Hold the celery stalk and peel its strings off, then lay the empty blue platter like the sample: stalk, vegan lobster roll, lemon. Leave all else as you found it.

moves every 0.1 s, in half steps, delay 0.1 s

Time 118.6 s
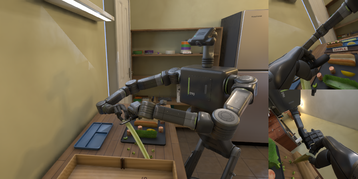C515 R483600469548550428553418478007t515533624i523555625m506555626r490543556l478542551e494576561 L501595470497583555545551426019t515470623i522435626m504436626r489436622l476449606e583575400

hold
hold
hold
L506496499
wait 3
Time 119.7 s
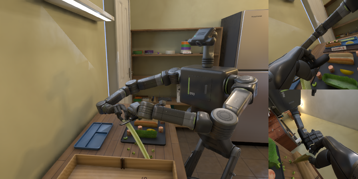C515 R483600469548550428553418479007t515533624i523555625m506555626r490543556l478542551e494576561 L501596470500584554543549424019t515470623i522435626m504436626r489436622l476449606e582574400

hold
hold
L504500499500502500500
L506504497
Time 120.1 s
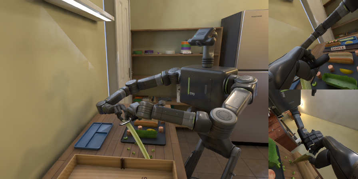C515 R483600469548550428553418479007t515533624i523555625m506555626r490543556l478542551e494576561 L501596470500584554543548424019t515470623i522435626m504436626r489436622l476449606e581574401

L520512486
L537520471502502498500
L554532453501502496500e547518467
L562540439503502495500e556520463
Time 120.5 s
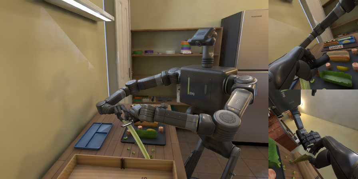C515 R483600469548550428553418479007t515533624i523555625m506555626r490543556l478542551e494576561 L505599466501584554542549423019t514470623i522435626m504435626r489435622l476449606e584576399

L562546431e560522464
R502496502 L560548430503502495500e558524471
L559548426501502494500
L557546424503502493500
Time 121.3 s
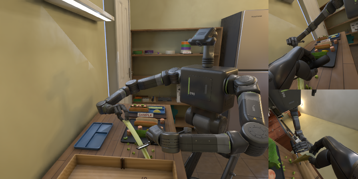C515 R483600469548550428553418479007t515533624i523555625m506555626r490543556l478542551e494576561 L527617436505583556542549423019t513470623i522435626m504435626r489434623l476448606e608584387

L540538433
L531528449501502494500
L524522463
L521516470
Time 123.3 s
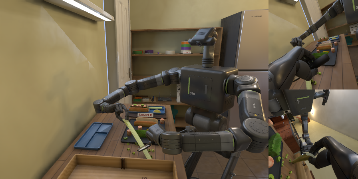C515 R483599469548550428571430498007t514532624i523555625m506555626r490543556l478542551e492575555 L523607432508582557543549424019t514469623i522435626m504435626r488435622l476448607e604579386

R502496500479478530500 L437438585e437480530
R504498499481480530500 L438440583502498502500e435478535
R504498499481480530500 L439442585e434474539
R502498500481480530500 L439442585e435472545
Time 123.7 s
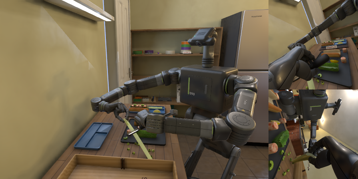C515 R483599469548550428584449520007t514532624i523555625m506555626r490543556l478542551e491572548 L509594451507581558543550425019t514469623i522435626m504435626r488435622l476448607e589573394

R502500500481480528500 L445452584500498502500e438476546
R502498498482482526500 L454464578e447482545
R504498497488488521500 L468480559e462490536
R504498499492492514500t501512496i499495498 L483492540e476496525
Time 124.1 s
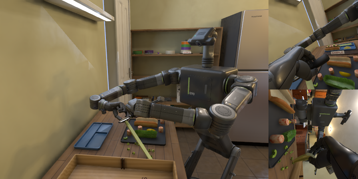C515 R482600469547550428588467535007t514532624i523555625m506555626r490543556l478542551e491570545 L499587467507581558543550425019t514469623i522435626m504435626r488435622l476448607e578569403

L494500523
R504498499500498502500 L501506516
L501508508
hold
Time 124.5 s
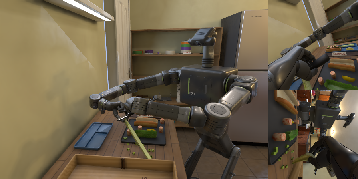C515 R483600469547551428588470537007t515533624i523555625m506555626r490543556l478542551e491570545 L498588470506581558544551425019t514469623i522435626m504435626r488436622l476448607e577570405

hold
hold
hold
hold
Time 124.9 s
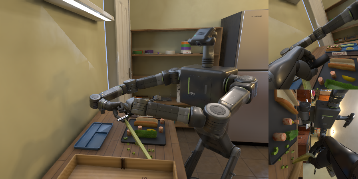C515 R483600469547551428588470537007t515533624i523555625m506555626r490543556l478542551e491570545 L497589470506581558544551426019t514469623i522435626m504435626r488435622l476448607e577570405

hold
hold
L505500503498494498500
L503504506493488497500
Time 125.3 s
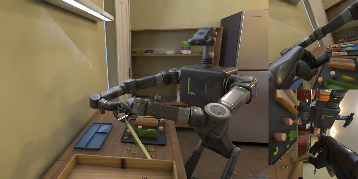C515 R483600469547551428588470537007t515533624i523555625m506555626r490543556l478542551e491570545 L497589471506581558545550426019t514469623i522435626m504435626r488435622l476448607e577570404

hold
L504502501498496498500
L504500499500498500500
hold
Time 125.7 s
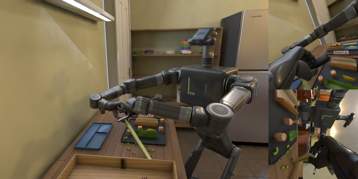C515 R483600469547551428588470537007t515533624i523555625m506555626r490543556l478542551e491570545 L497589471504583556548548427019t514470623i522435626m504435626r488435622l476448607e578570403

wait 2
L506502499
L516516489
L528532474500500498500
L543548457
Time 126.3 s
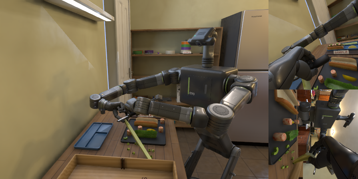C515 R483600469548551428588470537007t516533624i524556625m506555626r490543556l478542551e491570545 L499591470503583556548548427019t512470623i522435626m504435626r488434623l476447607e581572401

Rt499513496i499492497 L551552450t504473489r500509497e547528467
Rt499511497i499493497 L540524454r500508498l500499501e538512473
L522496465l499498501e519496482
Ri498494498 L507484482t502473489r501506498
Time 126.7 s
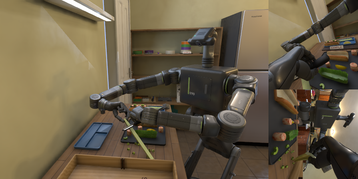C515 R483600468547551428588470537007t515532624i524555625m506554626r490543556l478542551e491570545 L506598461504583556549548427019t514470623i522435626m504435626r488436622l476448607e588575395

L503490493
hold
hold
hold
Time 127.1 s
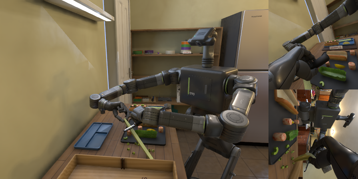C515 R482600469547551428588470537007t515532624i523555625m506554626r490543556l478542551e490570545 L506597459504583556549547427019t514470623i522435626m504435626r489436622l476447607e588574395

R504498499502502498500 L504486499
R504496499503504495500 L506476499500498500500
R504496501506508491500 L515476495495490497500
R504496501510510486500 L528488489489480494500
R504496501515514481500 L541508482484472493500
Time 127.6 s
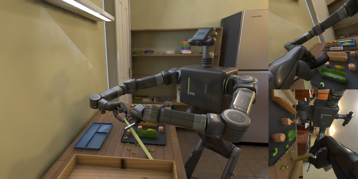C515 R483600469547551428588466534007t515532624i523555625m506554626r490543556l478542551e491570546 L507594459503583555551546427019t514470623i522435626m504435626r489435622l476447607e590572393

R504496499516516477500 L549522480482468491500
R504496501516518475500 L551532480482466491500e563460457
R504496501516518475500 L547532481482466491500e556452465
R502496502516518477500 L547534481482468491500e551444470
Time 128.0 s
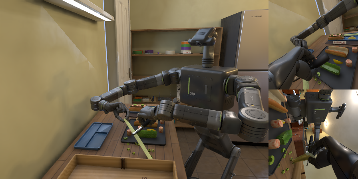C515 R483599469548550428584448519007t515532624i523555625m506555626r490543556l478542551e491573549 L516599454497590544570533437019t514470623i522435626m504435626r489436622l476447607e604564382

R502498502518518474500 L548534483482466489500e541440478
R504500501518518474500 L549536480482466489500e535434483
R504498499516518475500 L547534481482466491500
R504498501516518477500 L549534480482466491500
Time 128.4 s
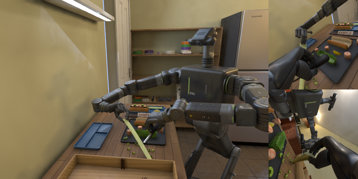C515 R483599469548550428576435505007t515532624i523555625m506555626r490543556l478542551e492574552 L524606450495594533583522449019t514469623i522435626m504435626r489436622l476447607e610554379

R504498501516518477500 L548534483482466489500
R504498501516516475500 L546534483482466489500
R502500500518518474500 L545534481482466489500
R502498500518518474500 L545534479482466491500e513520495
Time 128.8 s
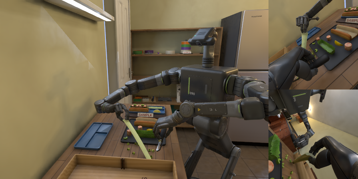C515 R483599469548550428563423488007t515532624i523555625m506555626r490543556l478542551e493575558 L533613446495598519594511467019t514469623i522435626m504435626r489436622l476447607e615549378

R504498501516518475500 L543534482482466491500
R504500501516518477500 L538536485484470493500
R502500502516518477500 L532536488487476494500
R502502500514516479500 L522538490491484496500
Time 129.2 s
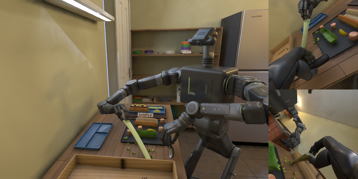C515 R484600469548550428546416472007t515532624i523555625m506555626r490543556l478542551e494576564 L541621442498600507599503488019t514469623i522435626m504435626r489436622l476447607e617554377

R504502499511512482500 L515536495493490497500
R504498499508508486500 L507534497497494496500
R502498500506506491500 L506528499
L504516499
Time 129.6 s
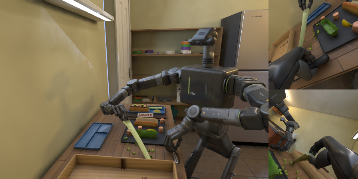C515 R484600469548550428532413462007t515532624i523555625m506555626r490543556l478542551e496576568 L544628440500600502600500497019t514469623i522435626m504435626r489436622l476447607e616559377

R502498502
L502498500498500502500
hold
hold
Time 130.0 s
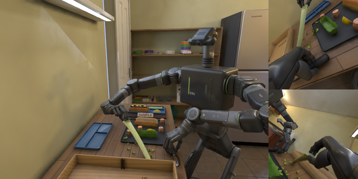C515 R483600469548550428530413460007t515532624i523555625m506555626r490543556l478542551e496576569 L545630440500600502600500497019t514469623i522435626m504435626r489436622l476447607e616561378

hold
Lt501486495i500507498m500505498r500503499
Lt500499500i500501500m500501500r500501500
L502496500t500501500i500499500m500499500r500499500l500499500
Lt500501500i500498500m500498500r500498500l500498500
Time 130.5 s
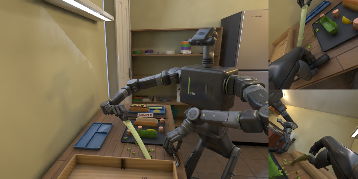C515 R483600469548550428530413460007t515532624i523555625m506555626r490543556l478542551e496576569 L545630440500600502600500497022t514472624i522434626m504435626r489435622l476447607e616561378

Lt500501500i500498500m500497500r500497500l500497500
Lt500502500i500497500m500497500r500497500l500497500
Lt500508500i500493499m500493499r500492500l499486502
Lt501511500i500490499m500490499r500490499l498480502
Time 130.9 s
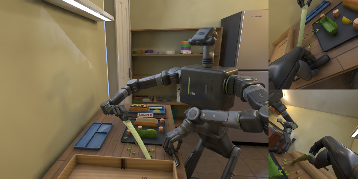C515 R483600469548550428530413460007t515532624i523555625m506555626r490543556l478542551e496576569 L544630440500600502600500497030t514475624i522430626m504430626r489430622l475440608e616561378

Lt501509501i499492500r499491499l498482501
Li499496500l498488500
Lr499499500
hold
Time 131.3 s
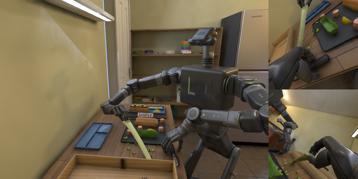C515 R483600469548550428530413460007t515532624i523555625m506555626r490543556l478542551e496576569 L544630440500600502600500497047t515484624i521422625m504422625r488421622l473421609e616561378

hold
hold
L502496502
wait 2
L504496499
L504490499
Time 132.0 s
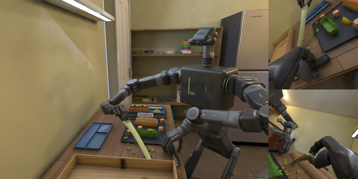C515 R483600469548550428530413460007t515532624i523555625m506555626r490543556l478542551e496576569 L544630440500600502600500497047t515484624i521422625m504422625r487422622l473420609e616561378

L502478500
L498460500502498500500e499468496
L492436500504496501500e500458498
L477430498511490502500e500462498
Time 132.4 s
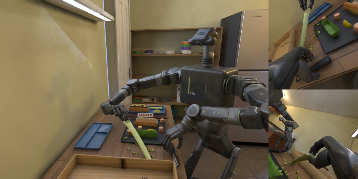C515 R483600469548550428530413460007t515532624i523555625m506555626r490543556l478542551e496576569 L544625440500600502600500498047t515484624i521422625m504422625r487422622l473420609e616558377

L455438496517482505500e490476502
L438454495524474508500e481490506
L432466497526472509500
L433470499528470509500
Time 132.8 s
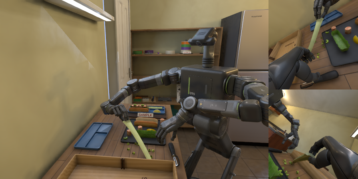C515 R483600469548550428530413460007t515532624i523555625m506555626r490543556l478542551e496576569 L532613440494598517599504514047t515484624i521422625m504422625r487422622l473420609e613553378

L433474499528470509500
L433472499526472509500
L434474496526472509500
L432474497526472509500
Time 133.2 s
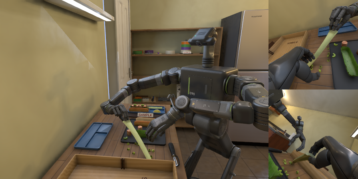C515 R483600469548550428530413460007t515532624i523555625m506555626r490543556l478542551e496576569 L518608441484593533594504534047t515484624i521422625m504422625r487422622l473420609e608556380

L433476499526470509500
L438488504524474510500e466522517
L445508512520480508500
L458522516511486506500
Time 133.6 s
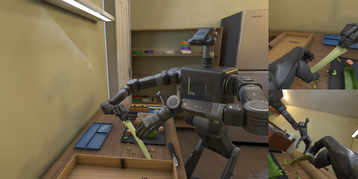C515 R483600469548550428530413460007t515532624i523555625m506555626r490543556l478542551e496576569 L506605442474586543587502549047t515484624i521422625m504422625r487422622l473420609e603560382

L475526517
L490518512
L499508506500500500500
hold
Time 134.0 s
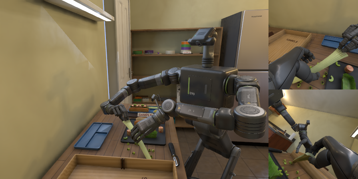C515 R483600469548550428530413460007t515532624i523555625m506555626r490543556l478542551e496576569 L501609445471584545585501553047t515484624i521422625m504422625r487422622l473420609e598565386

L504498499
hold
hold
L503504504
L501510506502498500500
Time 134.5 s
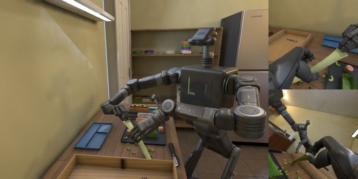C515 R483600469548550428530413460007t515532624i523555625m506555626r490543556l478542551e496576569 L501610445471584545585501553047t515484624i521422625m504422625r487422622l473420609e598565386

L498518511
L496520513
L498520513
L500514510
